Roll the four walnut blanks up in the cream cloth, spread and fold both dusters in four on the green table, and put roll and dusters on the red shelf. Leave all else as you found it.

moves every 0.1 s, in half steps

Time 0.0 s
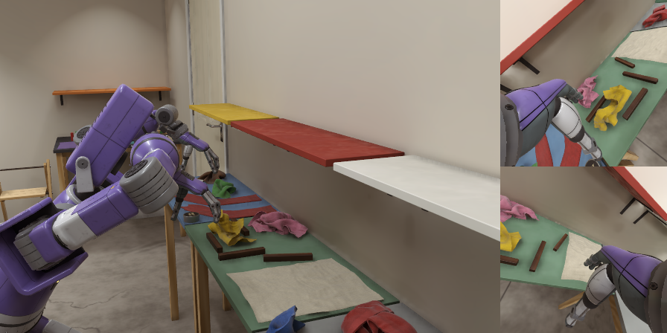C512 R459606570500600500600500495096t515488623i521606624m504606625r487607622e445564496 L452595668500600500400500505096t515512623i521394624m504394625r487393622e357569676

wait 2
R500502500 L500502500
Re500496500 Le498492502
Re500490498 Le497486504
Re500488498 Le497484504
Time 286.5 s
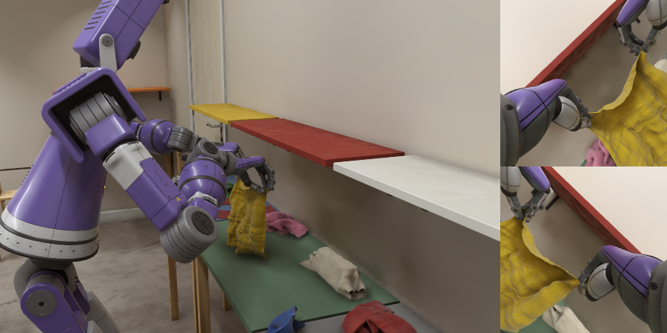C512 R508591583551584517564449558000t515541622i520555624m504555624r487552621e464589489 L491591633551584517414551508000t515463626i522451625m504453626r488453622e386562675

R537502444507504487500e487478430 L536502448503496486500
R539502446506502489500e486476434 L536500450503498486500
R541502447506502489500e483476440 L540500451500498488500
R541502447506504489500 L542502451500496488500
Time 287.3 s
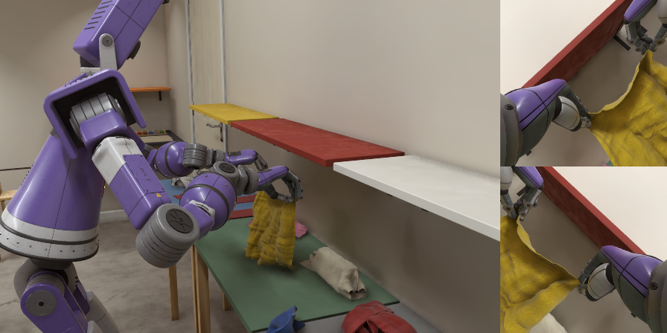C512 R525591562564574521558435550000t515541622i520555624m504555624r487552621e457580466 L507591613564574521424564506000t515463626i522451625m504453626r488453622e406584657

R550502452506502491500 L549504456500498490500
R549504454506502491500 L549502456500498488500
R549504454506504491500e491488482 L547502456500498488500
R550504452506504491500e492492486 L549502454502498490500
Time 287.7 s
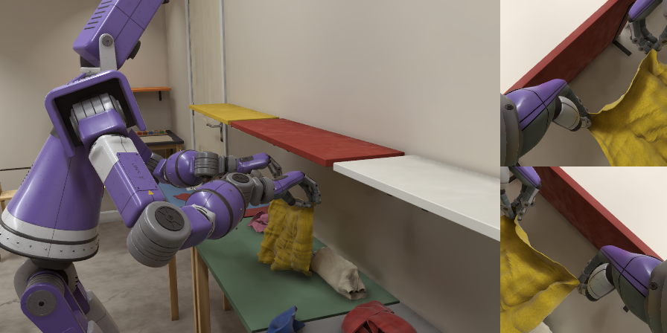C512 R535592552569568524554430547000t515541622i520555624m504555624r487552621e455578461 L518591604569569523429570504000t515463626i522451625m504453626r488453622e415590646

R552502453506502491500 L549502456502498490500
R549504456504502491500 L547502458500498490500
R539500465503502493500 L537502466500498492500e530504461
R528500473503502494500 L527502475499498494500e524500472
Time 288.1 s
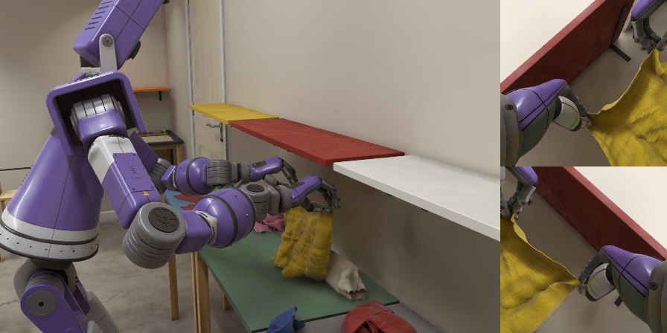C512 R546592543574563525550425543000t515541622i520555624m504555624r487552621e453578460 L528592595573564524434575504000t515463626i522451625m504453626r488453622e423592635

R515500487 L514500488501500496500
hold
hold
hold
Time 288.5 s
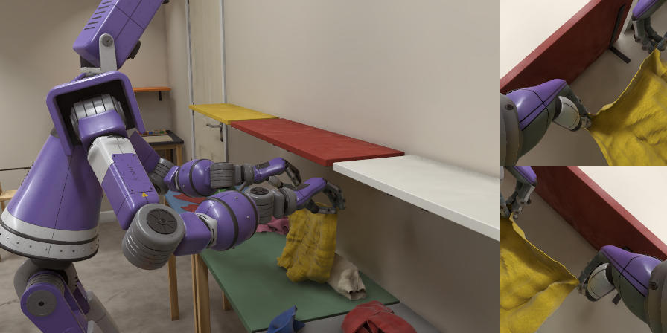C512 R549592540575561525549424542000t515541622i520555624m504555624r487552621e452579461 L531592593575562525436576504000t515463626i522451625m504453626r488453622e425592634

hold
hold
L500500500
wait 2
R502498500500500498500 L504498501500500498500
R506494501501500496500 L507494503501500496500
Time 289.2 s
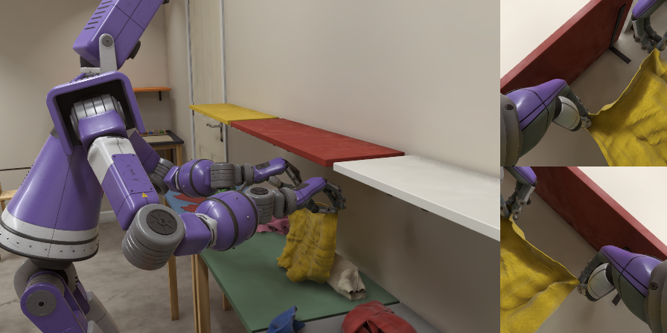C512 R549592540575561525548423542000t515541622i520555624m504555624r487552621e452579461 L532591593575561525436577504000t515463626i522451625m504453626r488453622e425592634

R512490502503500494500 L511490506501500494500
R514488503503500494500 L513486507501500494500
R516486503501500494500 L513486507503500493500
R516486503501500492500 L513486505503500493500
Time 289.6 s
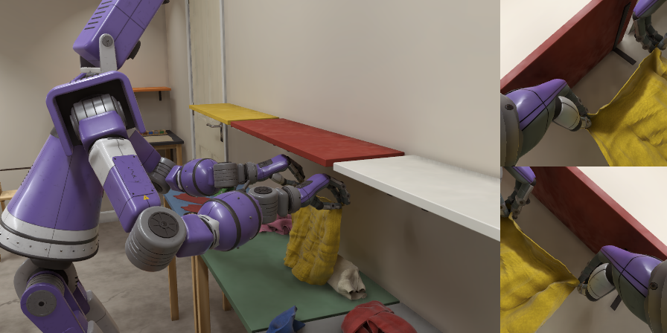C512 R552589541578557526545420541000t515541622i520555624m504555624r487552621e453581463 L534589594578557526440580506000t515463626i522451625m504453625r488453622e426591634

R514488503503500493500 L511488504501500494500
R508494501 L509490504501500496500
R504496501500500498500
L502498500500500498500
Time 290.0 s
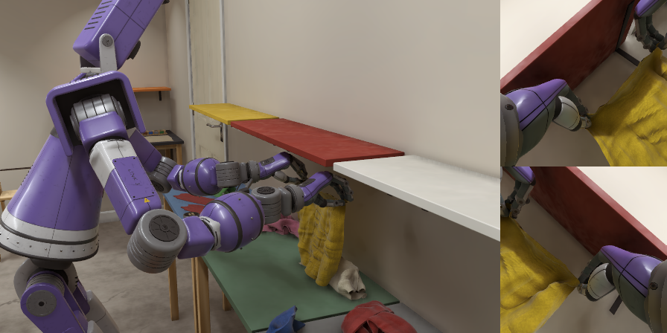C512 R554587541580554527542419540000t515541622i520555624m504555624r487552621e453583465 L536587595579555526442581506000t515463626i522451625m504453625r488453622e427591634

hold
hold
hold
hold
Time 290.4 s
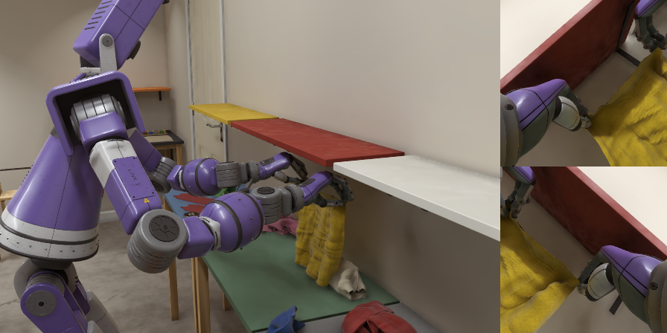C512 R554587541580554527542419540000t515541622i520555624m504555624r487552621e453583465 L536587595580554526442582506000t515463626i522451625m504453625r488453622e427591633

hold
hold
hold
hold
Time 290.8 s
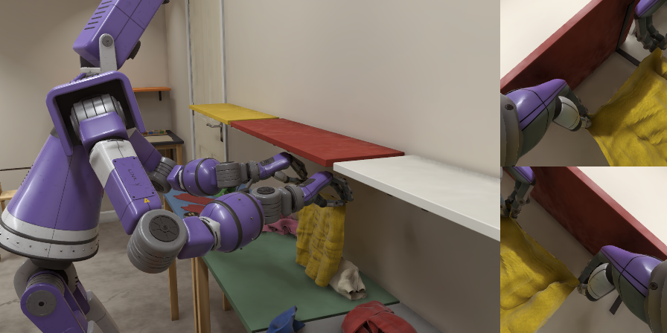C512 R554587541580554527542419540000t515541622i520555624m504555624r487552621e453583465 L536587595580555526442581506000t515463626i522451625m504453625r488453622e427591633

hold
hold
hold
hold
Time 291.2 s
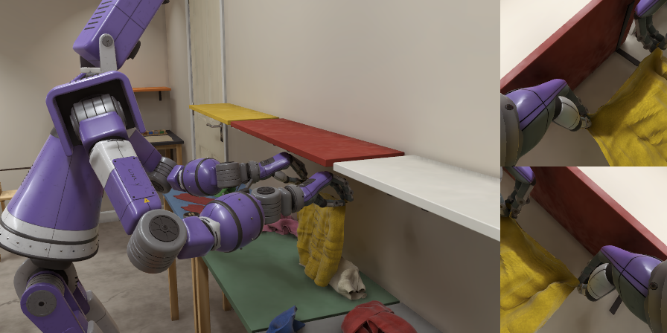C512 R554587541580554527542419540000t515541622i520555624m504555624r487552621e453583465 L536587595580555526442581506000t515463626i522451625m504453625r488453622e427591633

hold
hold
hold
hold
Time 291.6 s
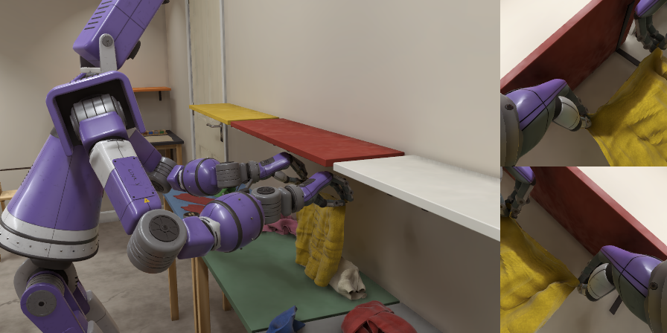C512 R554587541580554527542419540000t515541622i520555624m504555624r487552621e453583465 L536587595580555526442581506000t515463626i522451625m504453625r488453622e427591633

hold
R504500501 L504502503
R509500504 L509502504
R515500507 L515500505
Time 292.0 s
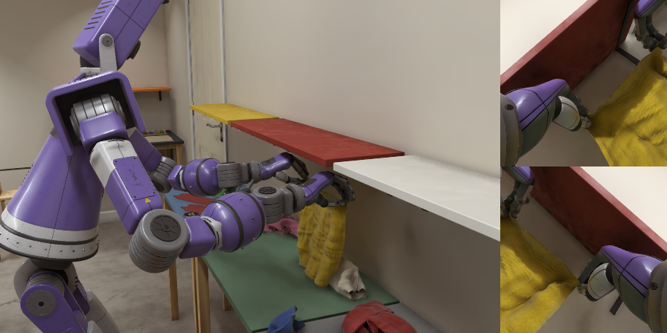C512 R555587542580554527542419540000t515541622i520555624m504555624r487552621e454583466 L537587596580554526442581506000t515463626i522451625m504453625r488453622e427591633

R519500508 L519500506
R521500506 L519502506
R517504505 L517504505
R511506504 L511506504500500502500
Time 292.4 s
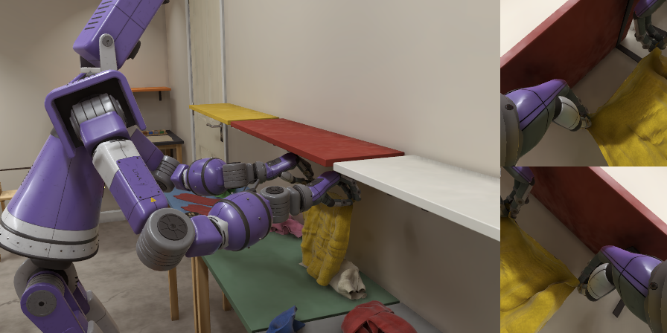C512 R559588543580554527542419540000t515541622i520555624m504555624r487552621e456583469 L541588597580555526442581506000t515463626i522451625m504453625r488453622e429590632

R504510503500500502500 L506508503
R498514500 L498512500500500502500
R493518497499500504500 L493518497500500502500e495502503
R487522495499500504500 L485522495499500504500
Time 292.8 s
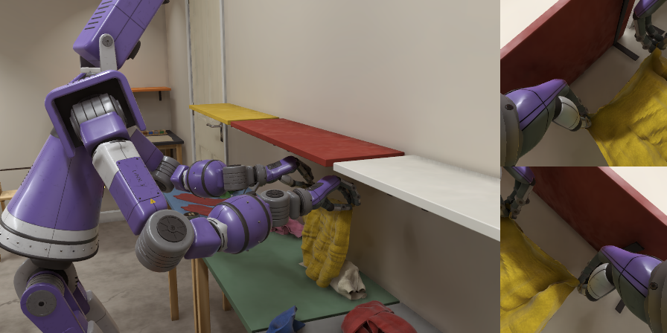C512 R558591543578556526544420540000t515541622i520555624m504555624r487552621e456584469 L540591596579556526441580506000t515463626i522451625m504453625r488453622e429590632

R483522493499500504500 L483522495499500504500
R477526494499500506500 L479526494497500506500
R475526491497500506500 L475528491497500506500
R473528491497500506500 L471528490499500506500
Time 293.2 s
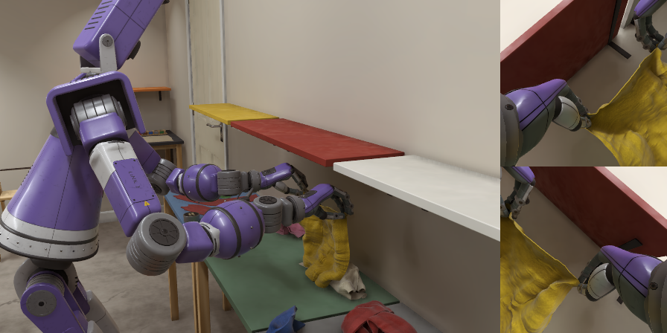C512 R553597541576559526547422541000t515541622i520555624m504555624r487552621e452585467 L536597595576560525438578504000t515463626i522451625m504453625r488453622e425592632

R471530490497500506500 L471530490499500508500
R469532490499500508500 L469530490499500508500
R468532488499500508500e481492480 L467532490497500507500
R468532488496500509500e484490479 L466532487497500507500
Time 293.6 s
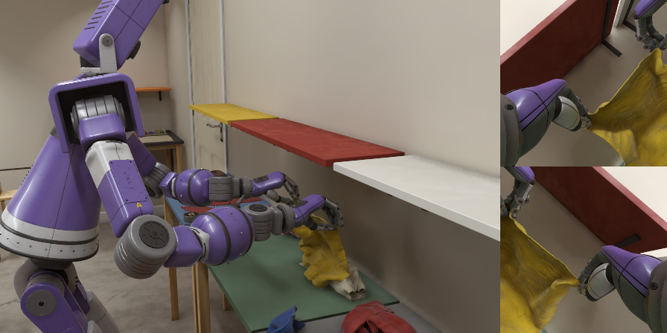C512 R547603539573564525551425543000t515541622i520555624m504555624r487552621e448585464 L529603593573564524434575503000t515463626i522451625m504453626r488453622e421595632

R465532489496500509500e481492480 L466534487498500510500
R465534489496500509500e481494482 L465534489498500510500
R463532489496500509500e481494482 L463532489496500509500
R462536487496500511500e479492482 L462534487496498511500
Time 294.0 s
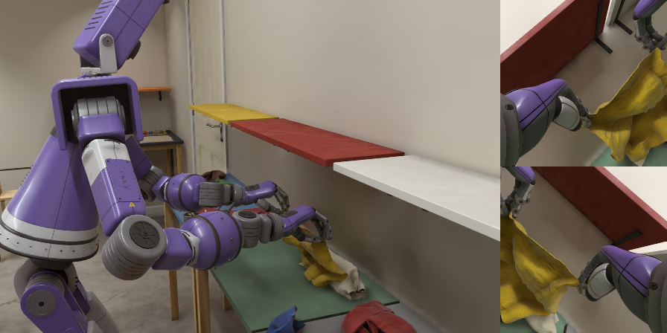C512 R539611536568570523556430545000t515541622i520555624m504555624r487552621e443584460 L521611590568570522428570501000t515463626i522451625m504453626r488453622e416598632

R462536487498500512500e481490482 L462536487496500511500
R464534487498500512500 L464534487498500512500
R463536489496500511500 L463536489498500512500e481508503
R463532489496500511500 L464532487496500511500e483506503
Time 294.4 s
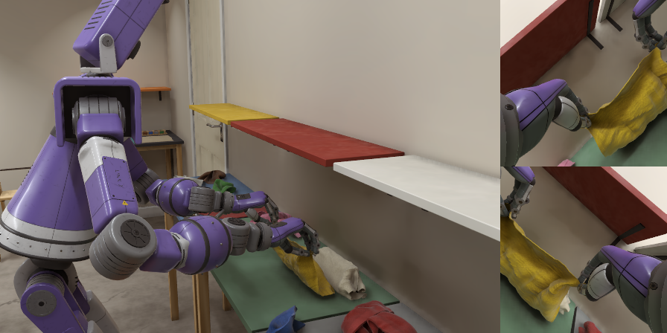C512 R531619534562575521562436546000t515541622i520555624m504555624r487552621e440582456 L513618587562576521423564500000t515463625i522451625m504453626r488453622e411600632

R461532489495500513500 L461532489495500513500
R462532487493498513500 L462532487497502514500
R462534487493498513500 L462534487497502514500
R462532487495498513500 L464532487495500513500
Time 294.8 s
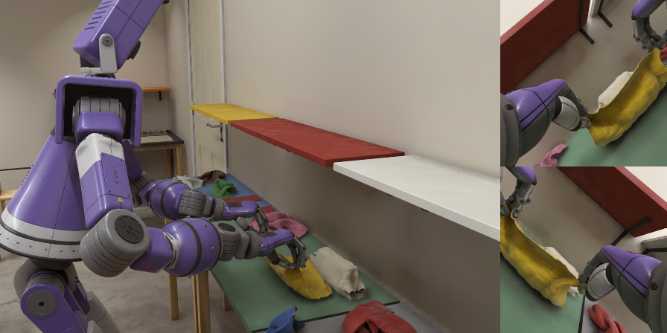C512 R522626531555582518567444549000t515541622i520555624m504555624r487552621e437578452 L504625584555582518417556499000t515463625i522450625m504453626r488453622e407601632

R463530489495498513500 L464530487495500515500
R464530487493498515500 L463528489497502516500
R463530489493498515500 L463528489497502516500e487500506
R463528489495498513500 L463528489497502514500
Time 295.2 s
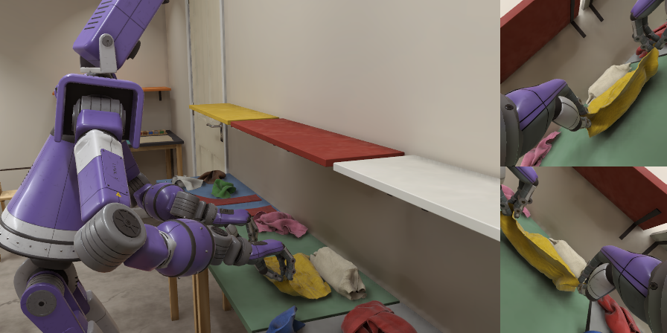C512 R514632528546588515571454552000t515541622i520555624m504555624r487552621e436575449 L496632582545588515411546498000t515463625i522450625m504453626r488453622e403602632

R465526489495498513500 L466526487495502513500
R468524488493498515500 L466526487495504515500
R470524488493498513500 L469522490497504514500
R473520491496498511500 L473520491498502512500
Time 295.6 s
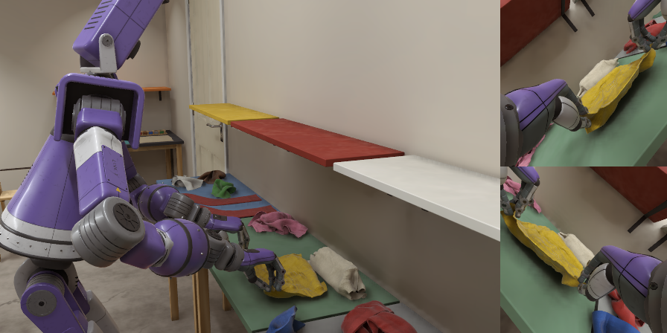C512 R507638526537592512575463555000t515541622i520555624m504555624r487552621e436571447 L489637579537592512407537499000t515463625i522450625m504453626r488453622e400602632

R479514494496498509500 L481514494498502510500
R490506498 L491506496
L498502500
hold
R500500498
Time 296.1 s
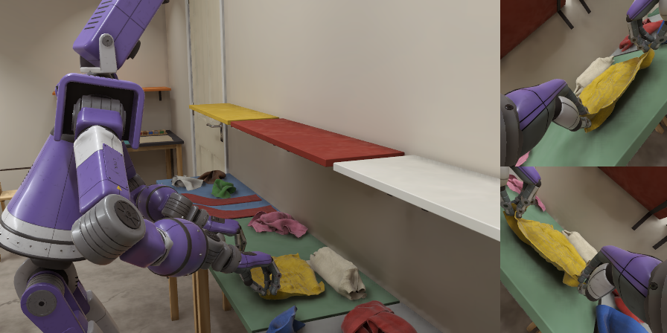C512 R505639525534593511575466556000t515541622i520555624m504555624r487552621e437570447 L487638578534593511406534500000t515463625i522450625m504453626r488453622e399603632

hold
L500500500
R498502500500500502500 L496502499500500502500
R492506499499498504500 L494504499499502506500
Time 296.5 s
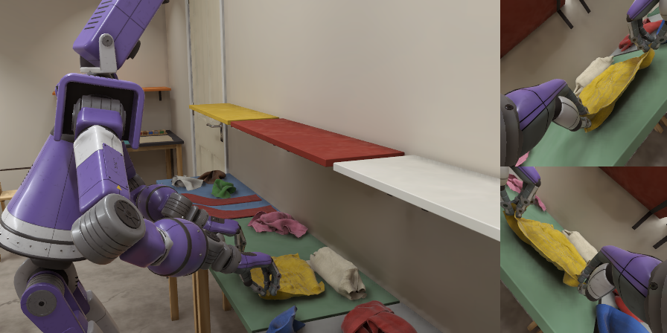C512 R505639525533594511576466556000t515541622i520555624m504555624r487552621e437570446 L487639578533594511406534500000t515463625i522450625m504453626r488453622e399603632

R488508498497498506500 L490508498498504510500
R485510495496498509500 L488508498498506512500
R485510495496496511500 L486510497498506512500
R484510497496496509500 L486510497498506512500
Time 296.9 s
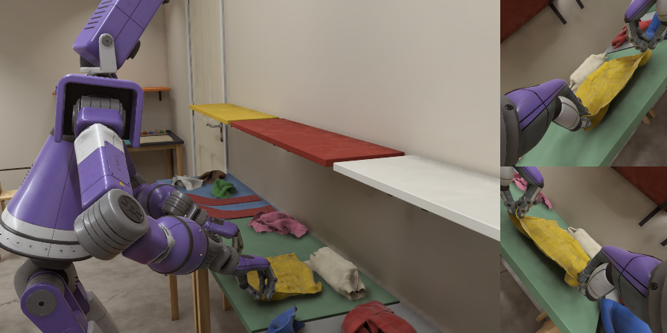C512 R502641524528596509576472559000t515541622i520555624m504555624r487552621e439567446 L484640578526596508404526503000t515463625i522450625m504453626r488453622e399602633

R482510497496496509500 L487510495497506514500
R482510497496496511500 L487510495497504514500e510494510
R484508497496496511500 L486510497496504511500
R485510495496498511500 L486510497496506511500
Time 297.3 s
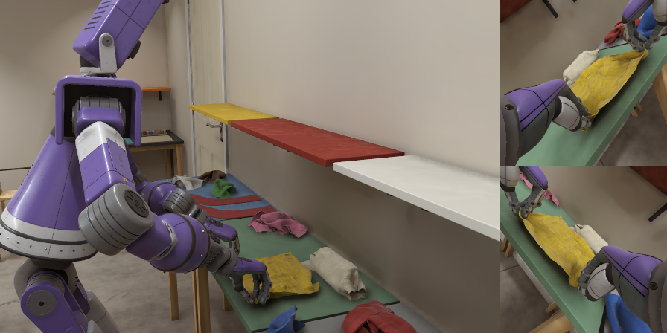C512 R497644523519598507576481562000t515541622i520555624m504555624r487552621e441565445 L480643577517598505402516506000t515462625i522450625m504453626r488453622e400601635

R482510497496498511500 L486510497497506514500
R482510497496496511500 L488510498497504514500
R482508497496496511500 L488510498495504513500
R483508495496496511500 L488510498496504511500
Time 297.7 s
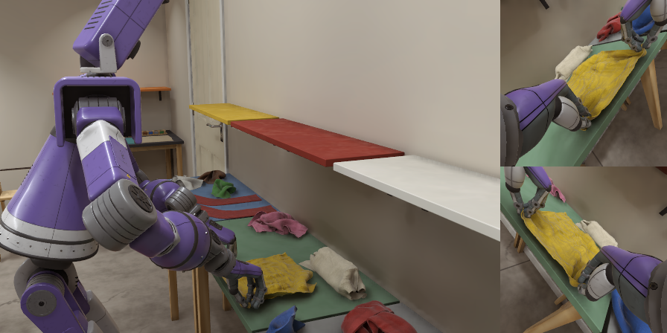C512 R493646522511599504576489564000t515541622i520555624m504555624r487552621e443563445 L477645576507600502401507509000t515462625i522450625m504453626r488453622e401600636

R486506497496498509500 L490508498498504510500
R490506498497498507500 L492506499499504508500
hold
hold
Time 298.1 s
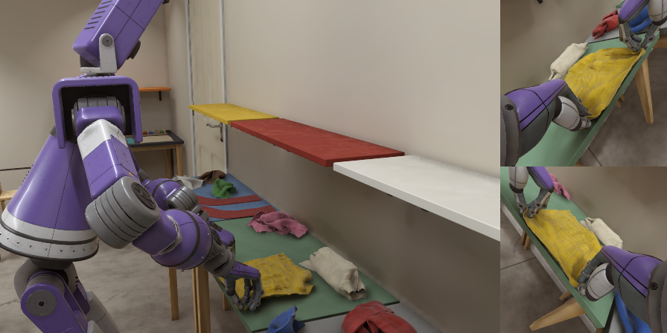C512 R491647522507600502576494565000t515541622i520555624m504555624r487552621e444562445 L476646576503600501401503511000t515462625i522450625m504453626r488453622e402600637

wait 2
R493500497 L492500499
R485500493 L484500497
R481500492 L478500496
R481500494 L480500496
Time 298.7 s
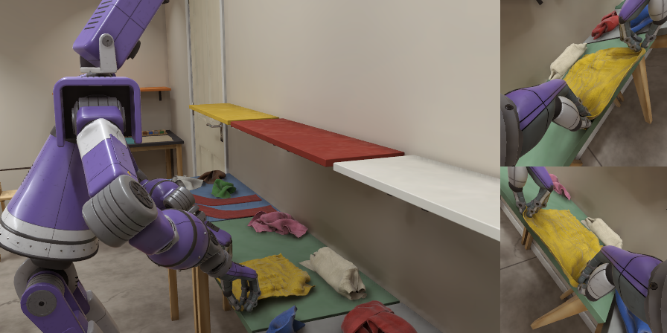C512 R489646520507600502576494565000t515541622i520555624m504555624r487552621e443561444 L473646575503600501401503511000t515462625i522450625m504453626r488453622e400600637

R481500494 L480500496
R483500495 L482502497
R491500496 L488502498
hold
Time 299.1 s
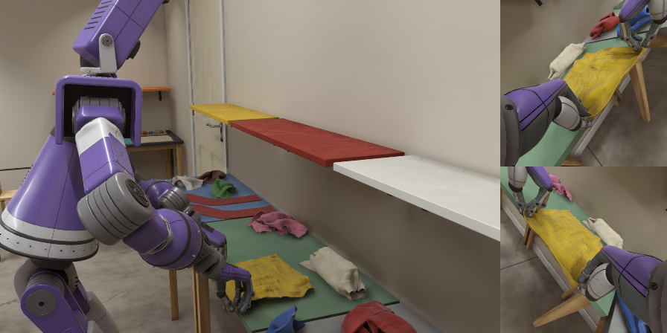C512 R485647519507600502576494565000t515541622i520555624m504555624r487552621e441560443 L470646575503600501401503511000t515462625i522450625m504453626r488453622e397601637

hold
hold
Rt501501500i500499500m500501500r500502501 L500498500t501489496i499504498m500501499r499497500
R498498498t500489502i501509501m500511501r500513501 Lt500503499i500490502m499489501r499490501
Rt500477502i501518501m500519501r500524501 L498496502t500519500i500475501m499472501r499473501
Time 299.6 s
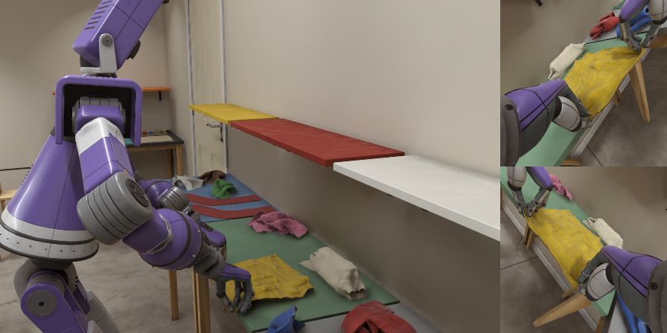C512 R485646519506600502576494565003t515539623i521557625m504558625r487556622e441559443 L469646574503600501401503511000t514463625i521450625m504451626r487449622e397601637

R499496496t500474502i500523501m500522501r501520500 L496496501t501523499i500470500m500470500r500472501
R499496496i500517500m500514500r501511499 L496496501t500520499r501481499
R499496496m500508500r500508499 L498496502t500510499i499489498m501491499r501491498
R496494497 L497494504r501495499
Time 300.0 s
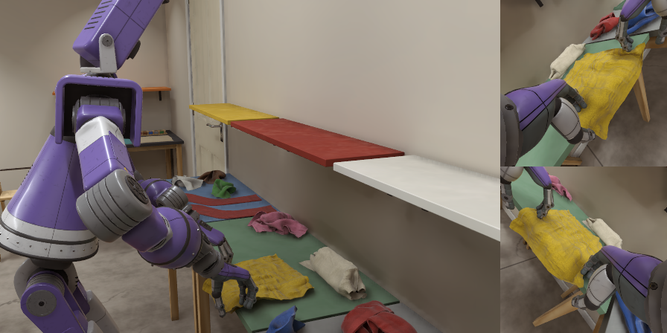C512 R485646518507600502576494565049t515515625i521579625m504578626r488575622e442558442 L469645575503600501401503511048t515485624i521422626m504422626r487423622e397600638

R499490496m500501500 L497492504
R499486494 L495486505
R501482494 L497482506
R503478496 L500478508
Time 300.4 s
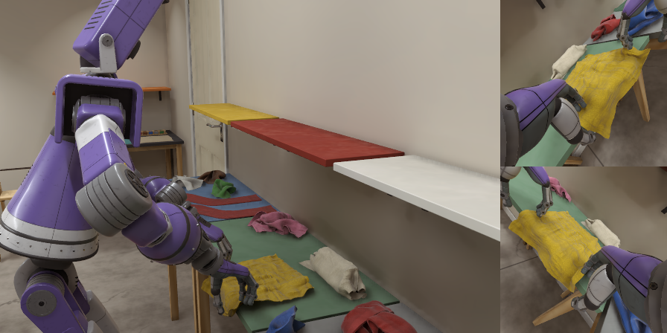C512 R485643517507600502576494565052t515513625i521580625m504580626r488581622e442555441 L468643576503600501401503511052t515487624i521420625m504420626r488419622e397600639

R507474497 L504474509500502500500
R517470505499500504500 L514470513500504502500e521488518
R528468511497500506500 L524466515500506502500e531484520
R539470522497500506500 L534468517499510504500
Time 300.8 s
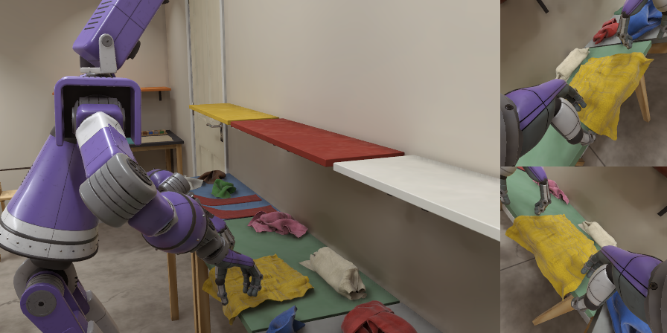C512 R488637518504600501576496565052t515513625i521581625m504580626r488581622e445551441 L471636578502600500401502514052t515487624i521420625m504420626r488419622e400598642

R545470529499500506500 L541472520499512504500
R551476532499500506500 L547478523499512504500
R556482535499498504500 L554484526500514502500
R558490535 L558492529500514500500
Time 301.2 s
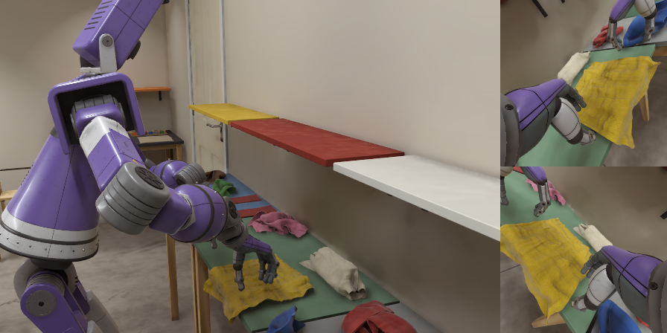C512 R499632525500600500576500565052t515513625i521581625m504580626r488581622e450557445 L480631583500600500403500523052t515487624i521420625m504420626r488419622e408593646

R562494536500498500500e536536535 L559498532498514500500
R564496537500498500500 L561500532498514500500
R562498536500498500500 L561500534500514500500
R560500536500498500500 L561502532500514500500
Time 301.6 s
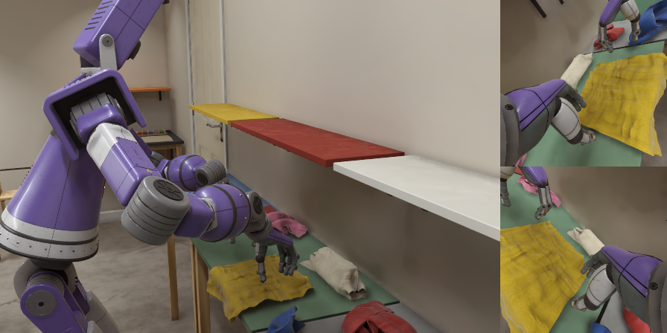C512 R512631533500600500575500567052t515513625i521581625m504580626r488581622e457565453 L493631590500600500406500533052t515487624i521420625m504420626r488419622e415588649

R557504533 L558506529500512500500
R553508530500498498500 L552514526500510498500
R546514525 L547520523500508498500e525484499
R541522522500498500500 L545526523500508500500
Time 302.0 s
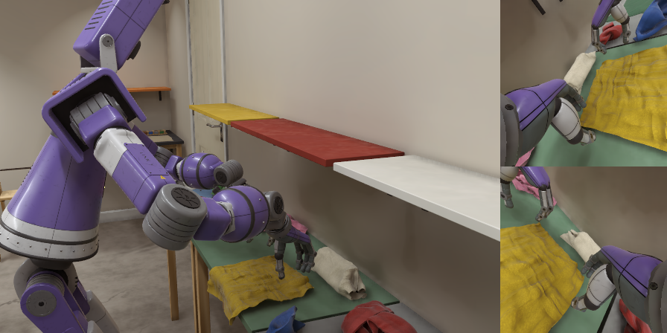C512 R523632539500600500574500568052t515513625i521581625m504580626r488581622e463570462 L504634596500600500409500541052t515487624i521420625m504420626r488419622e421584649

R535524519500498500500 L541528520500506500500
R528520515 L532526514500504500500
R520516512 L522518510500504498500
L511508504
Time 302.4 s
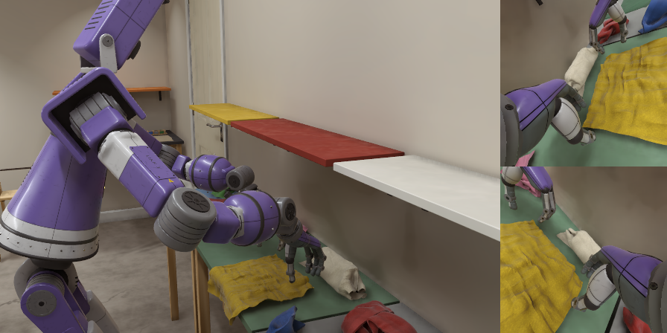C512 R529637543500600500573500568052t515513625i521581625m504580626r488581622e466574468 L511639599500600500410500544052t515487624i521420625m504420626r488419622e426583647

L504504503
R500500500
hold
Rt500504500i500497500m500497500r500497500 L500500500500498500500t500496500i500503500m500503500r500503500
R502502500t500506500i500495500m500495500r500495500 L500502500500494500500t500494500i500505500m500505500r500505500
